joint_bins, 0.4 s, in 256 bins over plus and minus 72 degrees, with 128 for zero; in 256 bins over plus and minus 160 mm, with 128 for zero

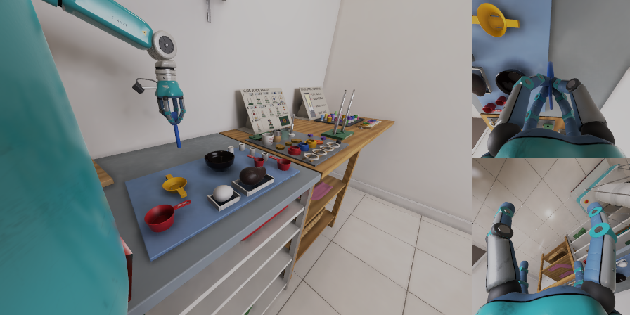R joints 88 87 -62 104 -70 103 130, 410 -388 350, -1 0 -100, 1 100 0, 126, tips 0 -73 123, 72 0 123, 0 72 123, -72 0 123. L joints 18 111 -38 93 -69 68 133, 326 632 175, 1 0 -100, -75 66 -1, 3, tips 0 7 123, 11 0 122, 0 -9 123, -8 0 123. Torso joints 426. Base. Head 50 25. Camera 136 71 291, 58 69 -42, 76 -64 0

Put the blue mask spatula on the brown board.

128 128 128 128 128 128 128 255 128 128 128 128 128 128 128 128 128 128 128 128 122 150 93 124 166 105 87 0 128 128 128 128 128 128 128 128 128 128 128 128 128 128 128 128 128 128
